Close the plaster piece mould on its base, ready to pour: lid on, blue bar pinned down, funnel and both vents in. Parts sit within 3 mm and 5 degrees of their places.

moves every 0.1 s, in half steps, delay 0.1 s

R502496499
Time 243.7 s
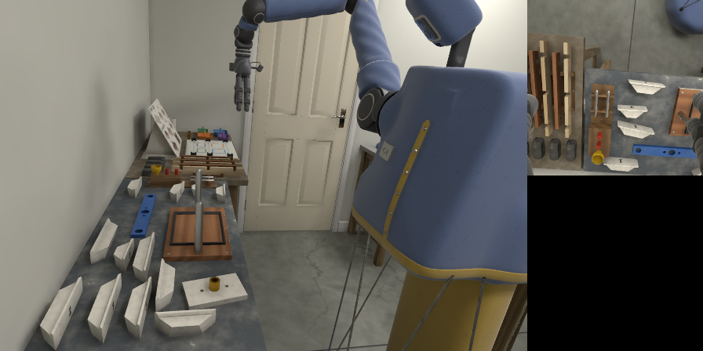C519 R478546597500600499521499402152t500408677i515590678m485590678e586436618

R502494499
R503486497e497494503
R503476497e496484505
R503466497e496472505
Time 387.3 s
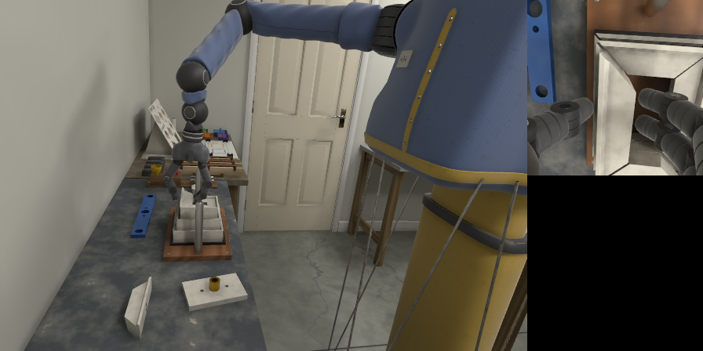C519 R448608495493600498598508519046t500465677i515534678m485534678e477466588

R502496499
R502486499
R502474499
R500452500
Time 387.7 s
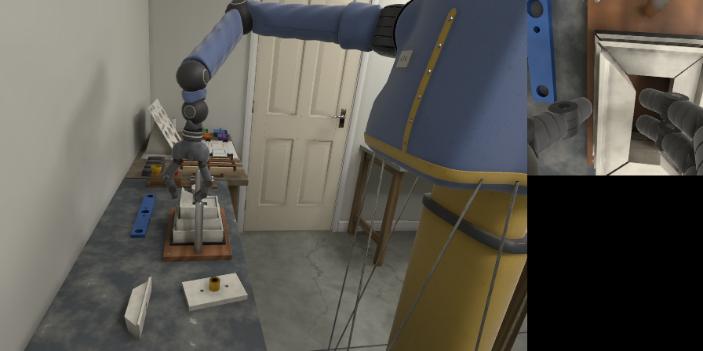C519 R448605495493600497598508519047t500465677i515534678m485534678e477465588

R493436509
R478430527
R463440550e529466537
R452456574
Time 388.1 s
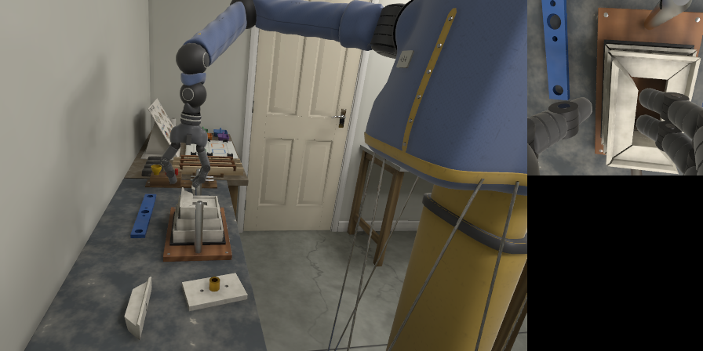C519 R443593501493600497598508519047t500465677i515534678m485534678e482458595

R447472591501498498500
R456490602502498494500
R464502606502500492500e534506543
R476512607505500491500e532506540
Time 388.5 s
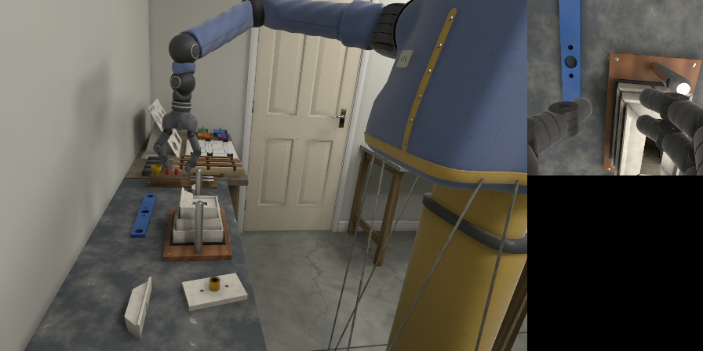C519 R434590519496600497598505520047t500465677i515534678m485534678e489457604

R486518608505500491500
R499528606503500490500e532538540
R509532607503498488500e535542543
R520542605505498489500e528534533
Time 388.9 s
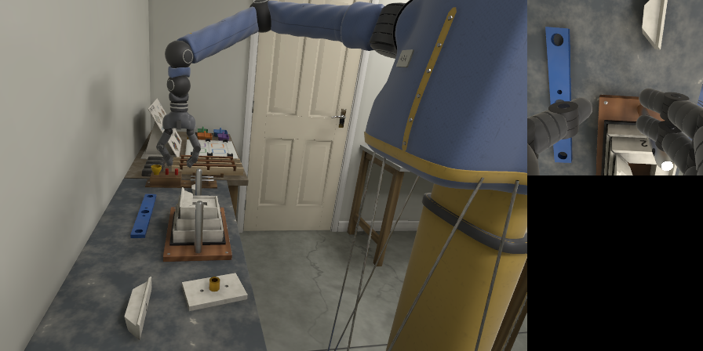C519 R432595543503600499598497520047t500465677i515534678m485534678e496461613

R526548597505500491500
R532554586505500491500
R536566577503498490500
R530564554502498494500
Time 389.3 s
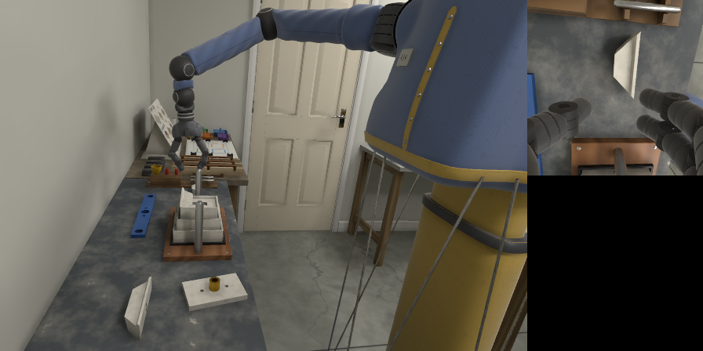C519 R438607563511599501597489521047t500465677i515534678m485534678e503467619

R523562536
R514546516
R507528504502500501500e498534499
R505510497
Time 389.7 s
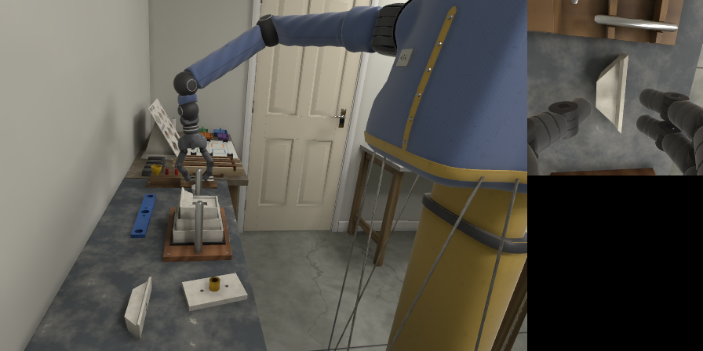C519 R441619570513599502597487522047t500465677i515534678m485534678e504473621

hold
hold
R502496499
R502500499
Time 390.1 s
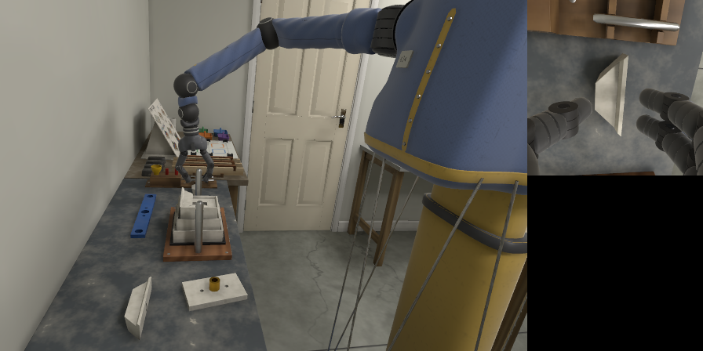C519 R442620570513599502597487522047t500465677i515534678m485534678e505475622

R500508500
R499518502
R499530502
R500538500
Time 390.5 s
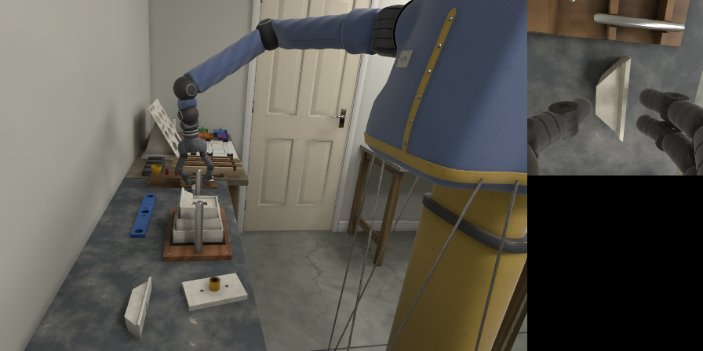C519 R441623570513599502597486522047t500465677i515534678m485534678e504477621

R502534499
R503524497
R503510497
hold
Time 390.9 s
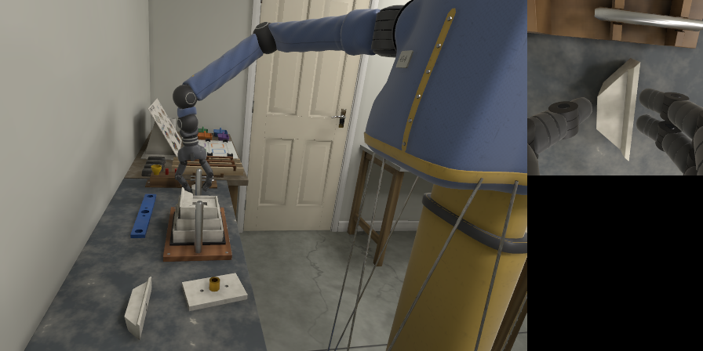C519 R441630570514599502597486522047t500465677i515534678m485534678e502480619

hold
hold
Rt500504500i500495500m500495500
Rt500505500m500494500
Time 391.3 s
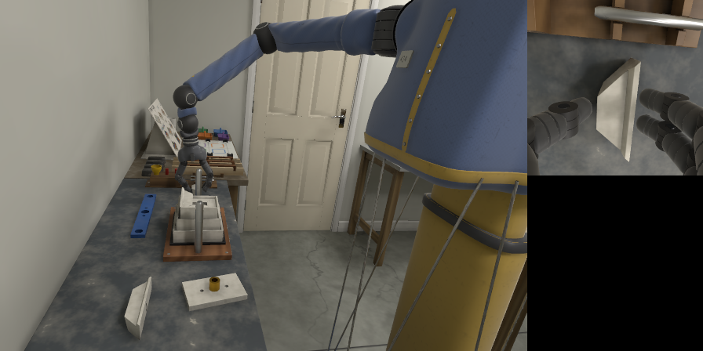C519 R441630570513599502597487522047t500465677i515534678m485534678e502480619

Rt500505500i500495500m500494500
Rt500505500i500495500m500494500
Rt500505500i500495500m500494500
Rt500505500i500495500m500494500
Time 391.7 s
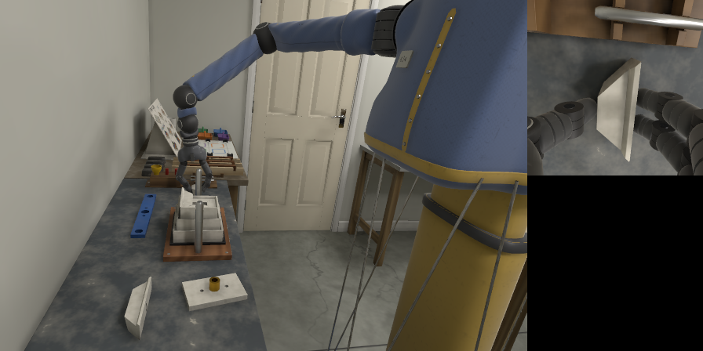C519 R441630570513599502597487522034t500471677i515527678m485527678e502480619

Rt500499500i500494500m500499500
Rt500509497i500493498m500492497
Rt500520492i500486494m500485494
Rt500529488i500481492m500479492
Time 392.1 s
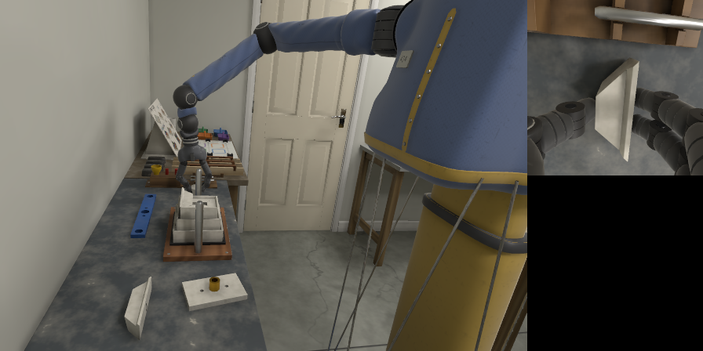C519 R441630570513599502597487522030t500472677i515524678m485524678e502480619

R502494499t500527489
R502486499i500481493
R502472499
R504450493500494500500e507480506
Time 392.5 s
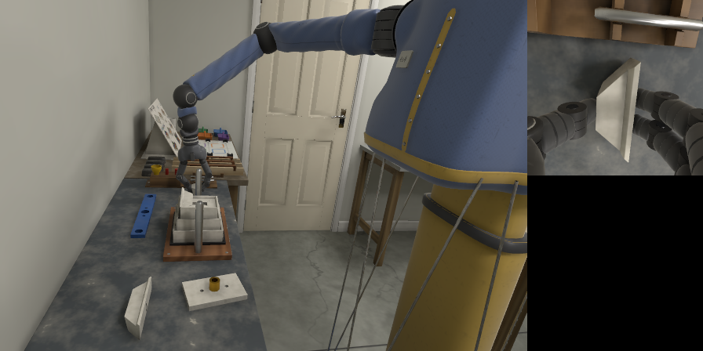C519 R441629570513599502597487522028t500474676i515524678m485524678e502480619

R505428483500486500500e503470505
R509410467500472500500e501462502
R512402449500460500500e495456495
R517404434501452498500
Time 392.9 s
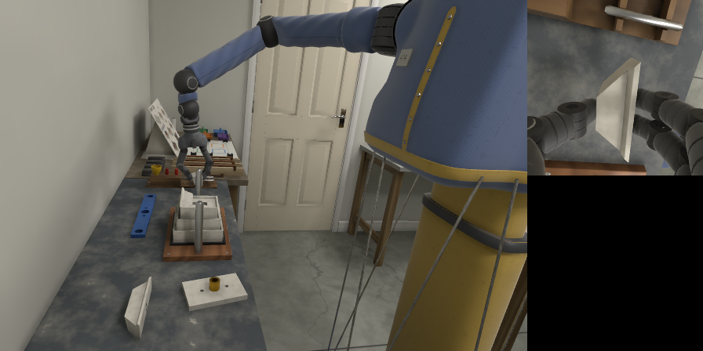C519 R442611564512599504591488540028t500474676i515524678m485524678e504471621

R519410424502448499500
R518410416501444498500
R521418412501442498500
R522424407501440498500e461458456
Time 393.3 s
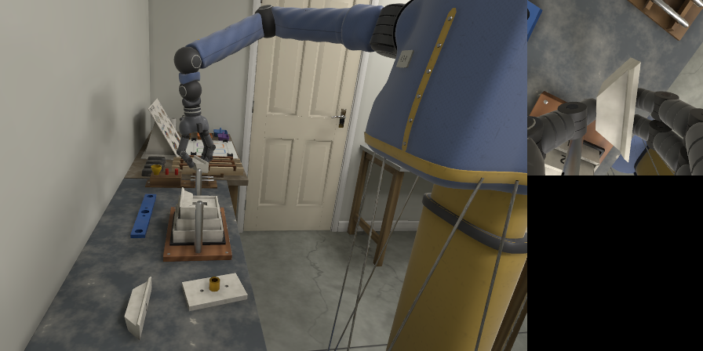C519 R445595550509599509572487568028t500474676i515524678m485524678e502465618

R525430403501440498500e460454451
R525438397501438498500
R528450396501434498500
R526466395500434500500
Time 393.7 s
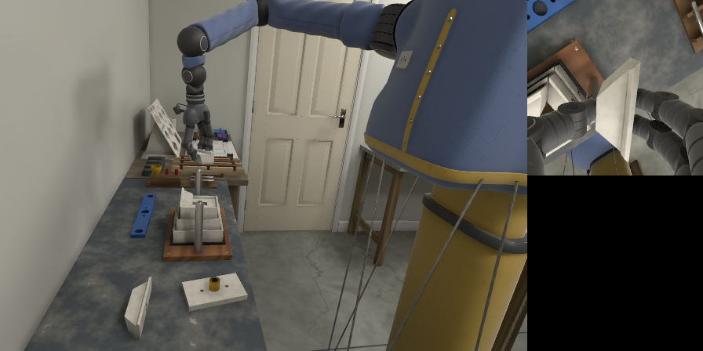C519 R450582530504599513535486593028t500474676i515524678m485524678e493456608

R525488403500436500500e455484439
R521516419501444498500e456500442
R518542438501454498500e463520454
R513560462498470499500e475534470
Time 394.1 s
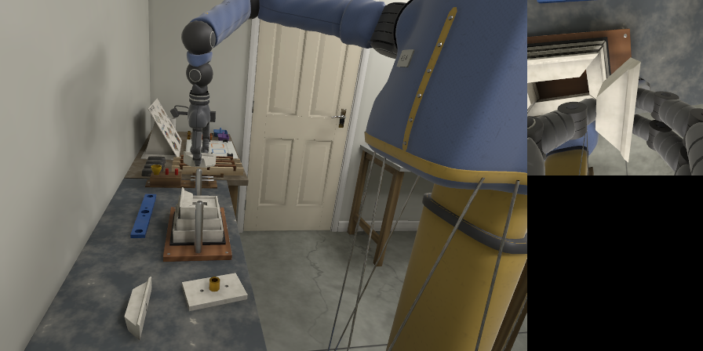C519 R454582511499599514492485599028t500474676i515524678m485524678e483452594

R506560479498484501500e484534483
R504548493
R505532497500498500500
R502512499
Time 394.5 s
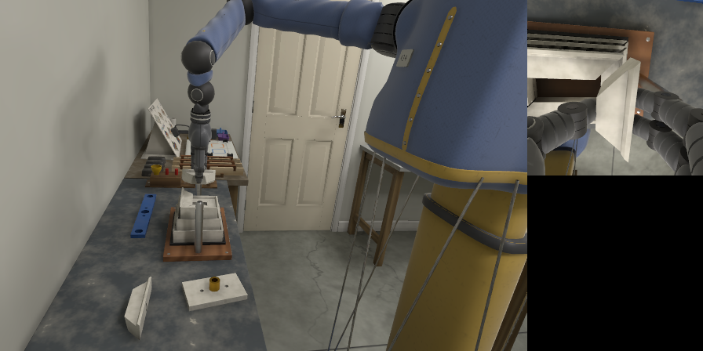C519 R455594507497599514481486597028t500474676i515524678m485524678e478458588

hold
hold
R504506501
R503520503498500499500
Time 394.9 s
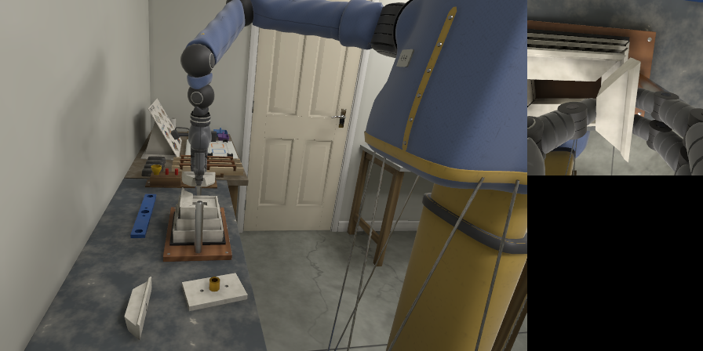C519 R455596507497599514480486597028t500474676i515524678m485524678e478459588

R503536503
R502544501500500500500
R503542497
R504534493
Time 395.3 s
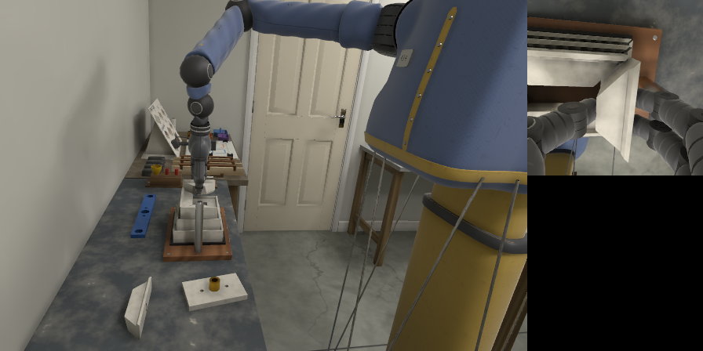C519 R455604508498599513480486597028t500474676i515524678m485524678e477464588

R504524495
R502514499e497506495
R502504499e500502500
hold
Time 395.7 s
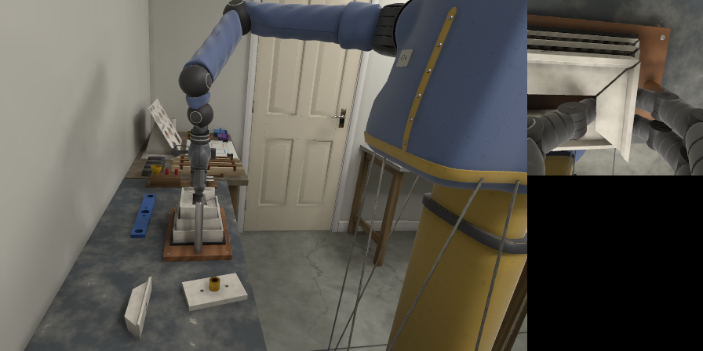C519 R455609507498599513480486597028t500474676i515524678m485524678e476467585

R502498499
hold
hold
hold
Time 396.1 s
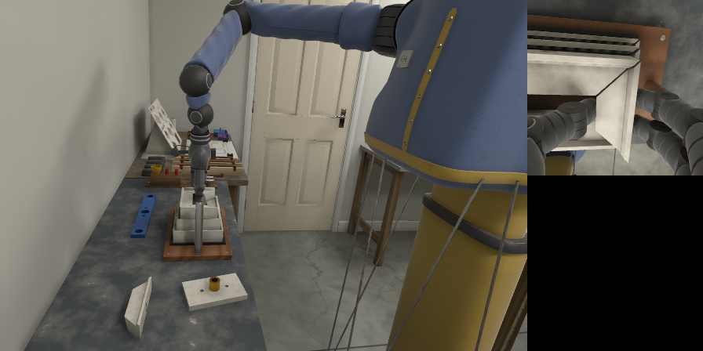C519 R455609507498599513480486597028t500474676i515524677m485524678e476467586

Rt500514496i500490497m500489497
Rt500499500i500499500m500499500
Rt500499500i500501500m500501500
Rt500498500i500503500m500503500
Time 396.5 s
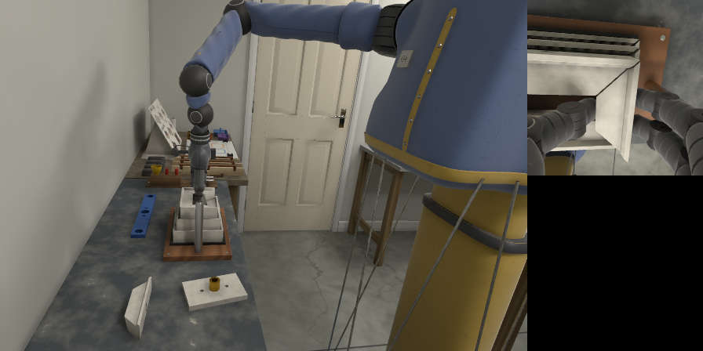C519 R455609507498599513480486597030t500472676i515525678m485524678e476467586

Rt500497500i500504500m500504500
Rt500493500i500508500m500509500
Rt500493500m500507500
Rt500496500
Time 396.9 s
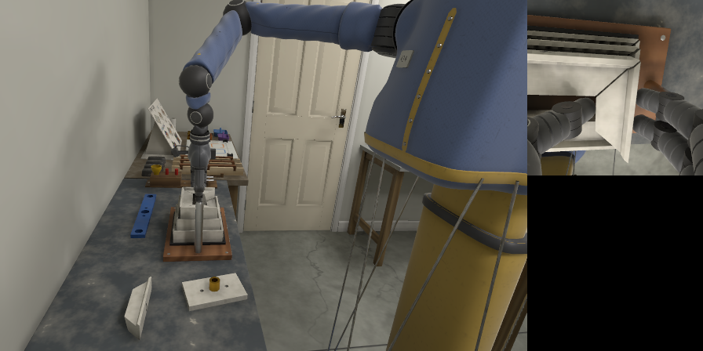C519 R455609507498599513480487597042t500467676i515531678m485531678e476467586

Rt500499500
hold
R502490499
R502480499
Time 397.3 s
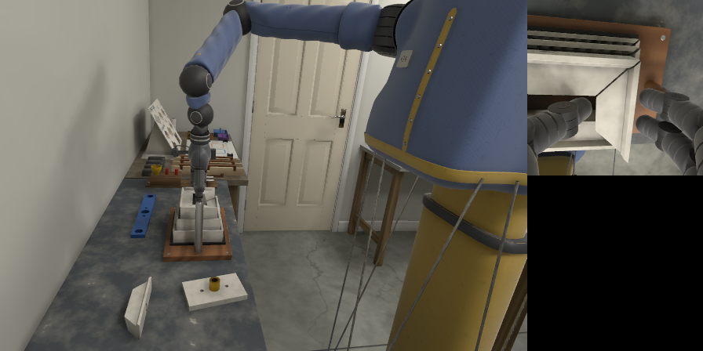C519 R455609507498599513480487597047t500464676i515534678m485534678e476467586

R503460497
R504438495500502500500
R501420484500510500500
R498414464500522500500e496456484
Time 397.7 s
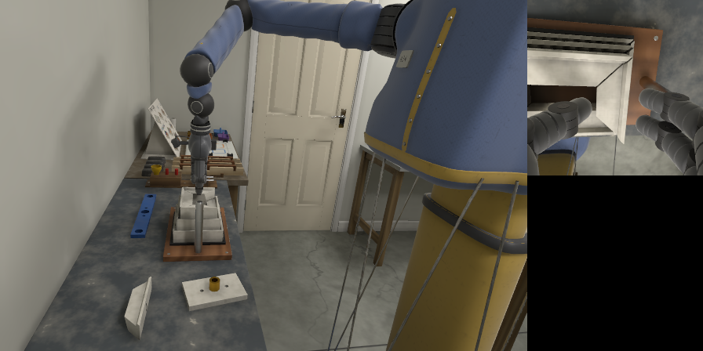C519 R455600507498599513482487597047t500464676i515534678m485534678e477463587

R495426436501534498500e480462459
R491444406498544499500e466474428
R489466387498548499500e458464401
R490486383498548499500e458474392
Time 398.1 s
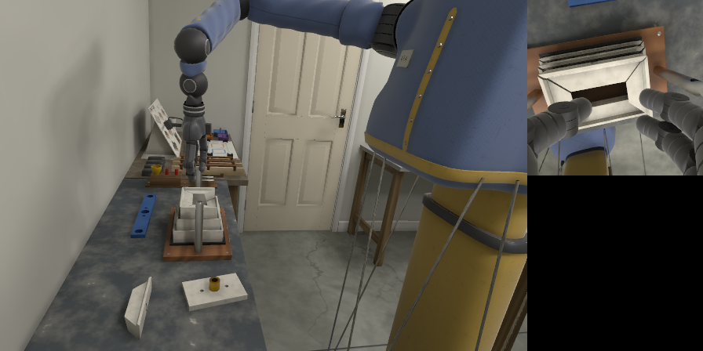C519 R454586492501599512508488599047t500464676i515534678m485534678e473455579

R490500381498548499500
R490512383498548501500
R490518383498546501500
R490524383497546503500e471540404
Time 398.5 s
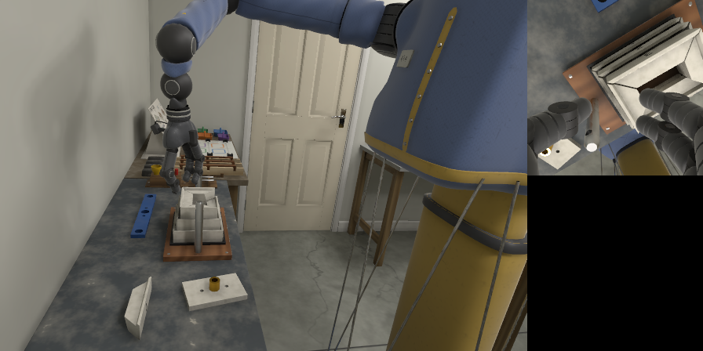C519 R450588464506599510545489588047t500464676i515534678m485534678e463456551

R492530383497544503500e475544404
R492532383497544503500e480548409
R492536383497544503500e484554410
R491540385497544503500e488556411
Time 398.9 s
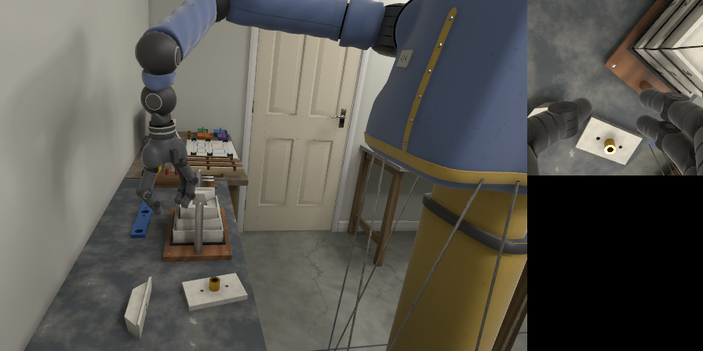C519 R448595439508599507572490569047t500464676i515534678m485534678e458465530

R491542387497542503500e493554409
R492546390499544504500
R491550391499544504500
R492556396499544504500
